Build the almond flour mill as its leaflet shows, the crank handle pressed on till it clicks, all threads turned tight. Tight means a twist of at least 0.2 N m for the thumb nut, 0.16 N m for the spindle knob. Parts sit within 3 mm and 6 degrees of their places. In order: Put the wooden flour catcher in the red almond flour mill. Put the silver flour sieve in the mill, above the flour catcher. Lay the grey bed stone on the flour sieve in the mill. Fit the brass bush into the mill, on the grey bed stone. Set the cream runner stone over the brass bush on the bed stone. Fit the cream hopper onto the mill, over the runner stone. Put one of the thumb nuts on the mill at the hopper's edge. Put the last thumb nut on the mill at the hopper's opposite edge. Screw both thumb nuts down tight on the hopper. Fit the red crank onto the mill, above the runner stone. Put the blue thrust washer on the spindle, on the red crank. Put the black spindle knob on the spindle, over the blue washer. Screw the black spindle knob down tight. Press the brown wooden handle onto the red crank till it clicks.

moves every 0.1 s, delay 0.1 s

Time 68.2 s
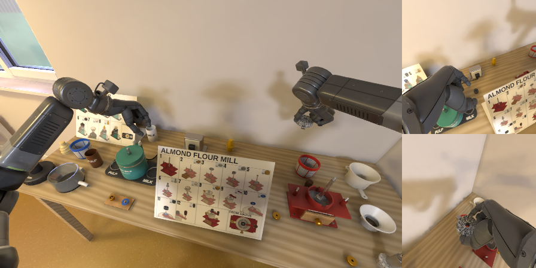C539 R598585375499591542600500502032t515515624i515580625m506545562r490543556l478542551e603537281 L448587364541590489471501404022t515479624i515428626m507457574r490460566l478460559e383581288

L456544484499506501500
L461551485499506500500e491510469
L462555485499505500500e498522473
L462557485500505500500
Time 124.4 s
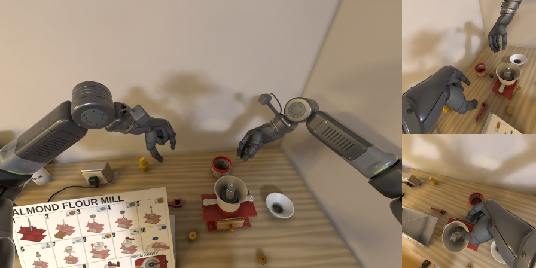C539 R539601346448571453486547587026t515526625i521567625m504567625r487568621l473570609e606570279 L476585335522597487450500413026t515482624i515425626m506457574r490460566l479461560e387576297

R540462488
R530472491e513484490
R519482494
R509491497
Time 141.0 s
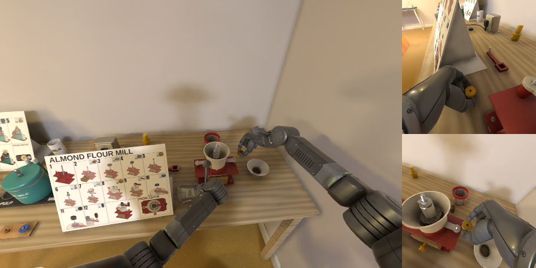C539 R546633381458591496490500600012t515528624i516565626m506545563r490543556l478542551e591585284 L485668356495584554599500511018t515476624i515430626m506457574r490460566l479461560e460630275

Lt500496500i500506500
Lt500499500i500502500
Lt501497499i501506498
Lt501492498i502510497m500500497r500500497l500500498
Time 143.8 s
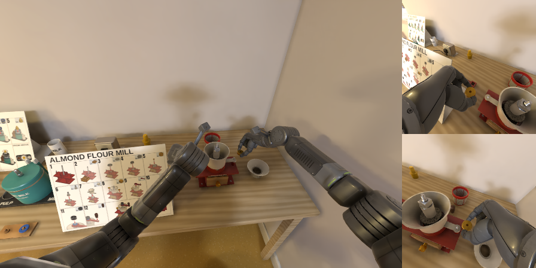C539 R546633381458591496490500600012t516528624i516565626m506545563r490543556l478542551e591585284 L489618363531584544582499443013t515473624i515436625m507455563r490457557l478458551e443624289

L509539519500525500500e472504489
L504539508500518499500e475505485
L501527503501512499500
L501514501
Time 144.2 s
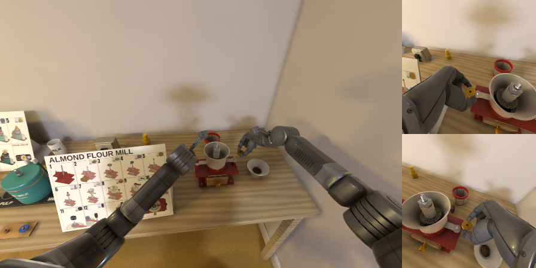C539 R546633381458591496490500600012t516528624i516565626m506545563r490543556l478542551e591585283 L493630369543584533561499421013t515473624i516436626m507455563r490457556l478458551e433623288

hold
hold
L500499499500500500500
hold
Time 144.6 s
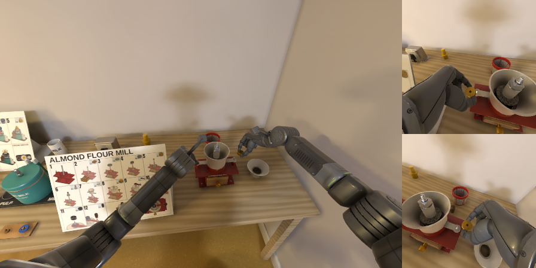C539 R546633381458591496490500600012t516528624i516565626m506545563r490543556l478542551e591585283 L493633370544584532559500419013t515473624i516436626m507455563r490457556l478458551e431624286

Rt500512497
hold
R497499498 L502499502
R491501497 L505500507
R485503496 L508502512
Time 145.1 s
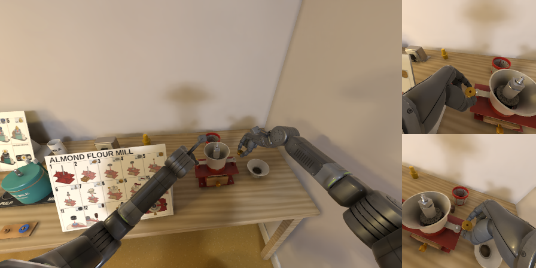C539 R546633381458591496490500600012t515528624i516565626m506545563r490543556l478542551e591586284 L494633370544584532559500419013t515473624i516436626m507455563r490457556l478458551e431624286

R483505496 L508504514
R487506497 L507505511
R493506498 L504506505
R499506498 L501506500
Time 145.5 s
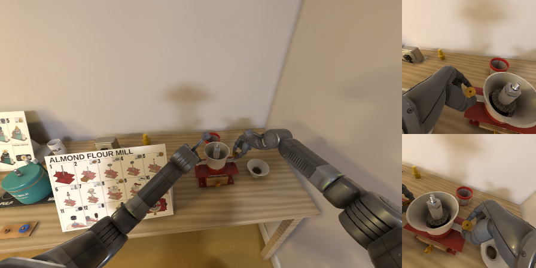C539 R540635380458591496490500599012t515528624i516565626m506545563r490543556l478542551e589587284 L497635375544584532559500419013t515473624i516436626m507455563r490457556l478458551e435623289

R500505498 L500505499
R500503499 L500503499
L500501499
R500499499
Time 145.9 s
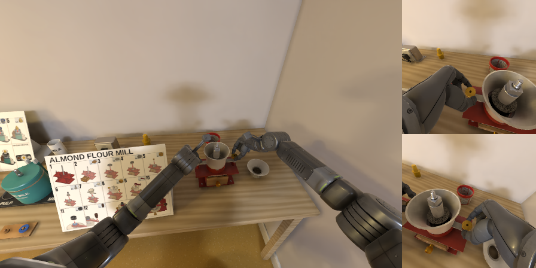C539 R540638380458591496490500600012t515528624i516565626m506545563r490543556l478542551e588588284 L497638376544584532559500419013t515473624i516436626m507455563r490457556l478458551e436623288

hold
hold
hold
hold
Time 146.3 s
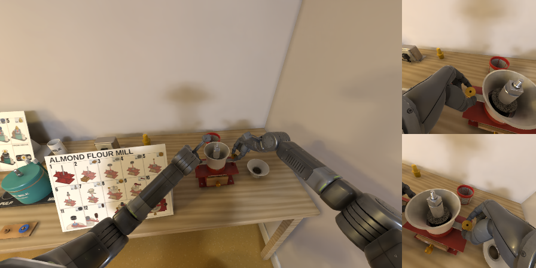C539 R540638380458591496490500600012t515528624i516565626m506545563r490543556l478542551e588588284 L497638376544584532559500419013t515473624i516436626m507455563r490457556l478458551e436623288

hold
R501499499
hold
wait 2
R500500498 L500500499
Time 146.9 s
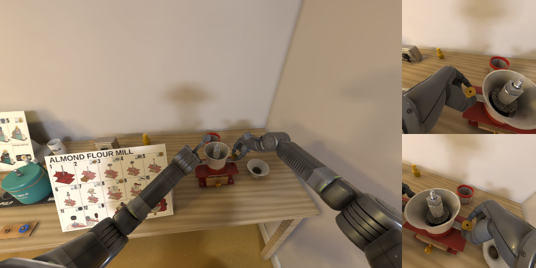C539 R540638380458591496490500600012t515528624i516565626m506545563r490543556l478542551e588588284 L497638376544584532559500419013t515473624i516436626m507455563r490457556l478458551e436623288

R500502498 L500502499
R500503499 L500504499
R500503499 L500504499
hold
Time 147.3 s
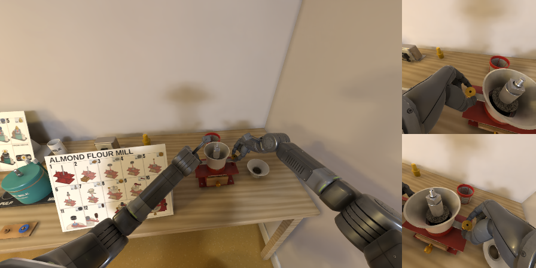C539 R540639380458591496490500599012t515528624i516566626m506545563r490543556l478542551e588589283 L497639376544584532559500419013t515473624i516436626m507455563r490457556l478458551e436623288

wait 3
Rt501509498i501491498 Lt501492498i501508498
Rt500503499i500497499 Lt500497499i500503499
Rt500499500i500501500 Lt500501500i500499500
R500500499t500499500i500501500 Lt500501500i500499500
Rt500498500i500501500 Lt500502500i500498500
Rt500497500i500502500 Lt500502500i500498500
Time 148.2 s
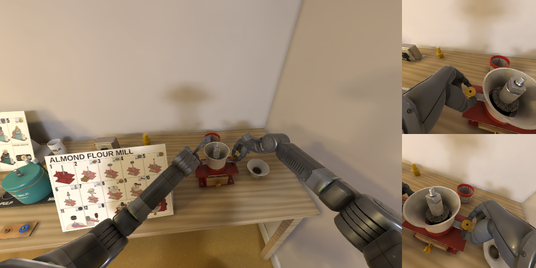C539 R540640380458591496490500600014t516527624i515568626m506545563r490543556l478542551e588589284 L497640376544584532559500419015t515475624i516434626m507455563r490457556l478458551e436624288

Rt500495500i500504500m500500502r500499501l500499501 Lt500504500i500495500m500501502r500501501l500501501
Rm500499506r500500503l500500503 Lt500503500m500501505r500501504l500500503
Rm500500506r500498506l501498505 Lt500501500m500500506l500501504
Rm500500506r500499503l500499503 Lm500500506r500501507
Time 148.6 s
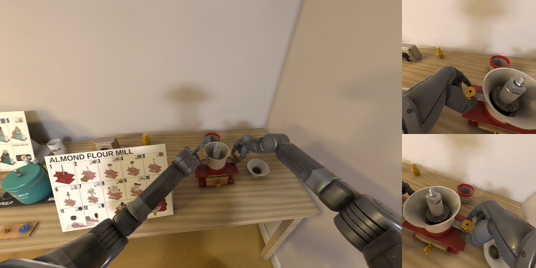C539 R540640380458591496490500600020t515522624i515571626m506544567r490543558l478541553e588589284 L497640376544584532559500419021t515478624i515429626m507456566r490458559l478459553e436624288

Rm500500505r500497504l501498504 L500499499m500500505r500501505l501502504
Rm500500502r500498503 Lm499501505r500501505
R500499499500501501500m500500502r500499503l501499503 L500499499499501501500r500500502l501501503
R501499498500505504500m500500502r500500502 L500498499498505503500
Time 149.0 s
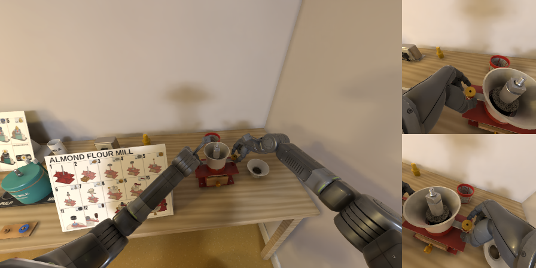C539 R540640380458591496490500600021t515522624i515572626m506544572r490539564l479539558e588589284 L497640376544584532559500419020t515478624i516428626m506456573r490460565l479461558e436624288

R502499497501510508500 L500497499496509506500
R503499496501516512500r500501501e515510487 L501497499495512508500l500500501
R503500496501520515500e515512484 L501497499496512508500
R502500496501519515500 L501498499498508505500
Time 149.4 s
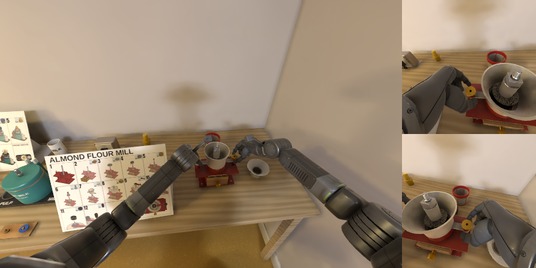C539 R540640379445583507511499599021t515522624i515572626m506544574r490540565l479539559e593593278 L497639375539590520546500411020t515478624i516428626m506457574r490460566l479461560e434620292

R501499497501515512500
R501499498500509507500
L499499499500500500500
hold
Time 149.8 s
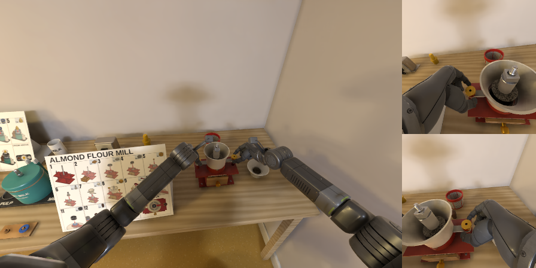C539 R540640379437576516525500597021t515522624i515572626m506544574r490540566l479539559e594596275 L497639375538590519544500410020t515478624i516428626m506457574r490460566l479461560e433620293

hold
hold
R490499494 L497499489
R483499490501500499500 L495499482500500501500e489503493
R490499488 L501499486
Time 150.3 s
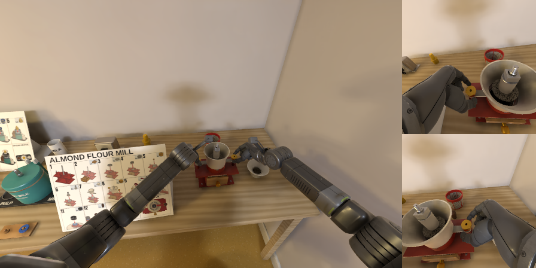C539 R539640379437576516525500597021t515522624i515572626m506544574r490540566l479539559e594597275 L497640374538590519543500410020t515478624i516428626m506457574r490460566l479461560e432620292

R507499490i500498499 L512499497
R519499493i500495499 L520499505i500506499
R524500497i499491499 L520499509i501508499
R521499509i499488499 L510498517i501510498
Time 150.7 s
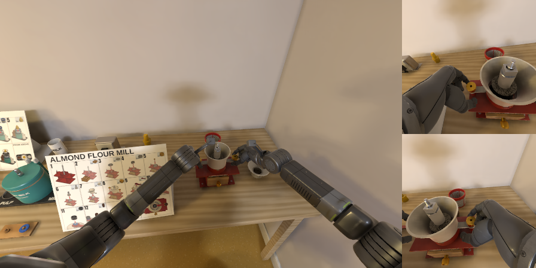C539 R540639376438577516525499597025t515522624i516580626m506544574r490540566l479539559e598598272 L499640372537591519544500410023t515478624i514422626m506456574r490459566l479461560e435620292

R514499520i500488498 L495498523i501510498
R498497522i500497499 L483498516i500502500
R486499514i500502500 L479499503i500498501
R479498506t500501500i500503501e487496511 L480499492
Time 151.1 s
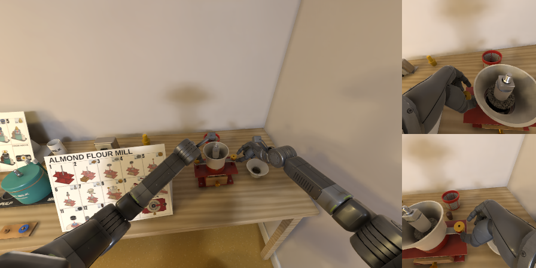C539 R544640382438577516525500597020t515521624i515568624m507544574r490540566l479539559e593595276 L498639380537591518543500410019t515478624i516432624m506457574r490459566l479461560e435618296

R477499500500500500500e490499507 L481499488500500500500
R481499489t504509500 L492499481t495495499i499499500
R488500477t504509499 L505500476t496494499
R503500476t501502500 L517499482t499498500
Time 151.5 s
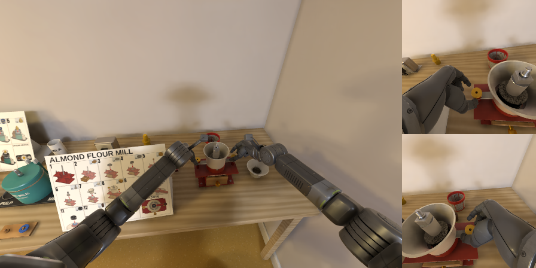C539 R536639382438577516524500597022t515521625i515571625m507544574r490540566l479539559e591595278 L493639375538591518543500410021t515479624i516429625m506457574r490459566l479461560e430620292

R514499484t500499500 L521498495t501500500
R521499492t499498500 L521498506e516496511
R525499497 L521498510i502505500
R521499509i499488499 L509498517i502509499
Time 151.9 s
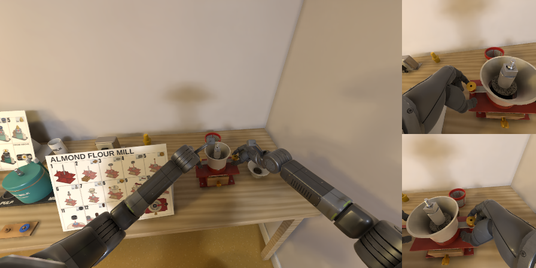C539 R539639376438577516524500597024t516523624i515580626m506544574r490540566l479539559e598597272 L499639372537591518544500410023t515477624i513422626m506456574r490459566l479461560e435621292

R512498521i500488498 L495498522i501508499
R497498522i500497499 L482498516i500502500
R486499515i500502500 L479500503i499499500
R480499506 L480499493
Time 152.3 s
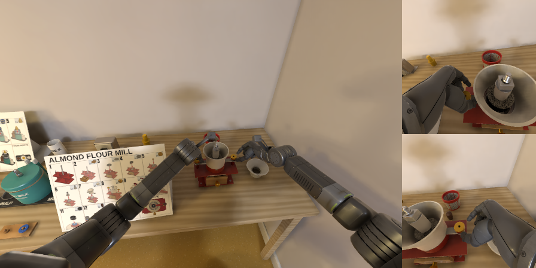C539 R544639382438577516524500597019t515522624i515568625m507544574r490540566l479539559e593595277 L498639380537591518543500410019t515478624i516430625m506457574r490459566l479461560e435618296

R477499501e490499506 L481499488
R479500489t505508500 L491499481t495495500
R487499478t504509500 L504500476t496494500
R502500475t501503500 L517499482t499498500
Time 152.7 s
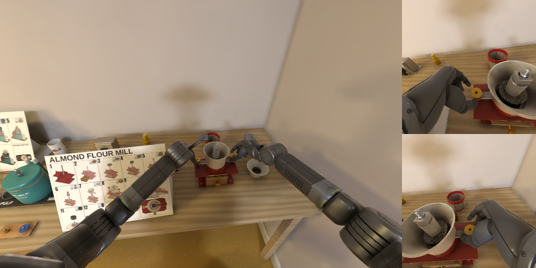C539 R536640381438577516524500597021t515522624i515571625m507544574r490540566l479539559e593596276 L493639374538591518543500410021t514478624i515429625m506456574r490459566l479461560e430620291

R515498483t500499500 L521499494t501500500e513500504
R521499492t499498500 L521498506
R524500497i499493499 L520499510t501501500i502505500
R522500509i500488499 L510499517i502508500
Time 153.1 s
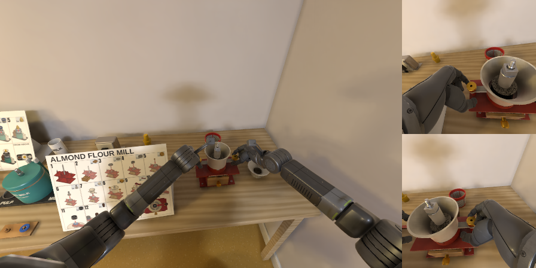C539 R539639376438577516524499597025t516523624i515581626m506544574r490540566l479539559e598596273 L499640372537591519544500410023t514477624i513422625m506456574r490459566l479461560e434620292

R513499521i501488499 L496498522i501508500
R497498522i500497500 L483498516i500502500
R485499514i500501500 L478499503
R480498506 L479499492i499499500
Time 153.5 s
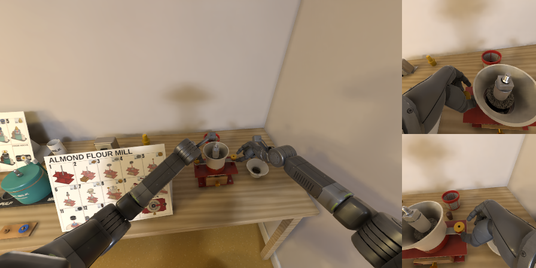C539 R543640383438577516524500597021t513520624i515569625m506544574r490540566l479539559e593594278 L497640380538591518543500410021t516479625i515430626m506457574r490459566l479461560e434618295

R477499501i500502500 L481499487
R480500489t506508500e502503497 L492499481t496494499
R487500477t505509499 L505500476t497494499
R502500476t501503500 L517499483t499498500e506503497
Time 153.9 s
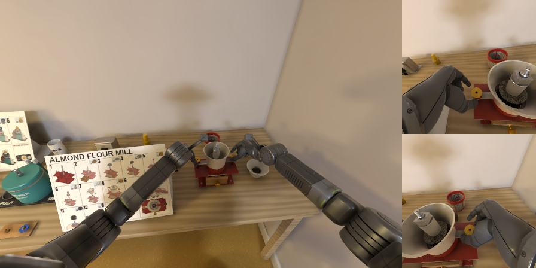C539 R537639382438577516524500597022t515520625i515571625m506544574r490540566l479539559e591595279 L493639375538591518543500410021t515479624i515429626m506457574r490459566l479461560e430620292

R514499483t499500500 L521499495t500501500
R521499492 L521498506t501501500
R525500497t499499500i499493499 L521499510i502505499
R521499509i499489499 L510498517i502508499
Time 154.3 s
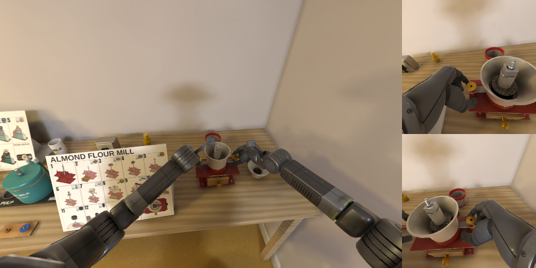C539 R539640376438577516524499597024t515523624i516580626m506544574r490540566l479539559e598596273 L499640372537591518544500410023t514477624i513422626m506456574r490459566l479461560e434620292

R512498521i500489499 L495498522i501508499
R497497522i500497500 L482498516i500502500
R485499514i500501500 L479500503i500499500
R480499506 L480499492
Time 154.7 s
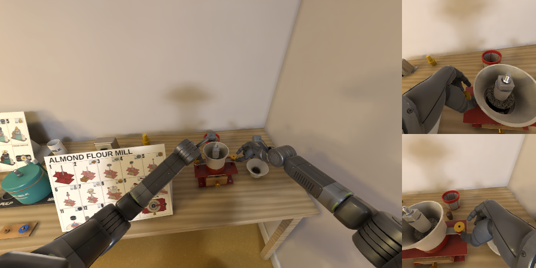C539 R543640382438577516524500597020t515522624i515569625m507544574r490540566l479539559e594594277 L498640380537591518543500410019t515478624i515430625m506457574r490459566l479461560e435618296

R476500501t504504500 L481499487
R480501489t506508500 L491499481t496495499
R487500477t505509499e515506487 L504500476t497495499
R503500476t501503500 L517499483t499499500
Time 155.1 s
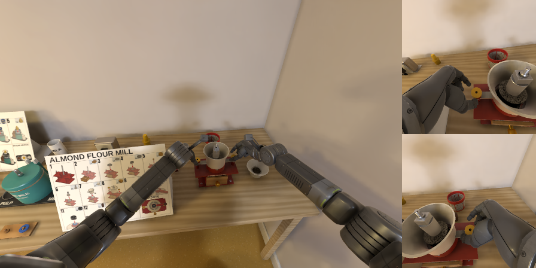C539 R536640381438577516524500597021t516522624i515571625m507544574r490540566l479539559e594595277 L493640374538591518543500410020t515478624i516429625m506456574r490459566l479461560e430621291

R514498484t499500500 L521499495e513500505
R521499492 L522498506t501500500e516496511
R524500497t499499500 L521499510t501500500i501505500
R521499509i500489499 L510498517i501508500
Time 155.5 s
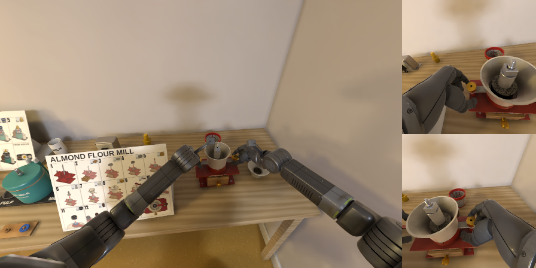C539 R539640376438577516524499597024t516523624i515580626m506544574r490540566l479539559e599595273 L499640372537591518544500410023t514478624i514422625m506456574r490459566l479461560e434620292

R512498520i500489499 L494498522i500508500
R498498522i500497500 L482498516i500502500
R486499513i500501500 L480500502i500499500
R485499498 L490499490
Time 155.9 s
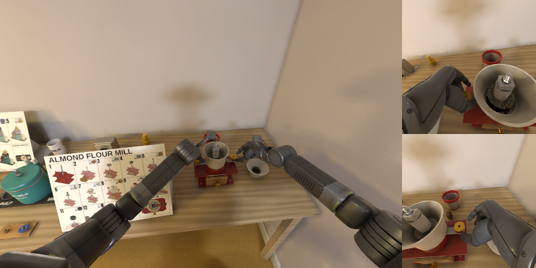C539 R544640382438577516524500597019t515522624i515569625m507544574r490540566l479539559e594593277 L498639380537591518543500410019t515478624i515430626m506457574r490459566l479461560e435618296

R488499487 L499499485t497498500
R494500488t505505500i500501500 L503499488t496497500
Rt502502500
Lt500499500
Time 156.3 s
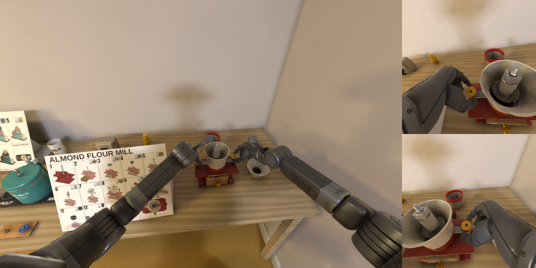C539 R540640380438577516524500597020t516522624i515571625m506544574r490540566l479539559e596594276 L497639375538591518543500410020t515478625i515429626m506456574r490459566l479461560e433620293

R500499499t499500500 Lt501500500
hold
hold
hold
L500499498
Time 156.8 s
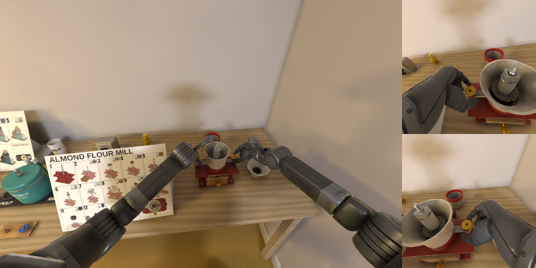C539 R540640379438577516525500597020t515523624i515571625m506544574r490540566l479539559e595594276 L497639375538591518543500410020t515478625i515429626m506456574r490459566l479461560e433620293

hold
hold
hold
R491499494 L496499490
R484498490 L494498482
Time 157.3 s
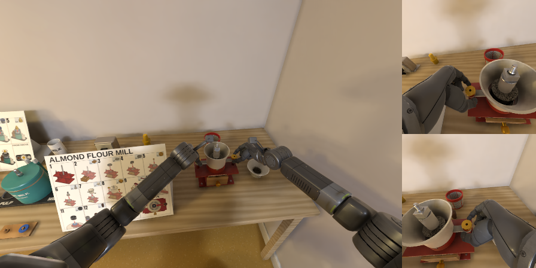C539 R540640379438577516525500597020t515523624i515571625m506544574r490540566l479539559e595594276 L497640375538591518543500410020t515478625i515429626m506456574r490459566l479461560e433620293

R492498488e505501496 L501498486
R508498490e510498494 L512498497
R520500493i500496500e513496493 L519499505i500506499
R525500497i499491499 L521499510i501508499
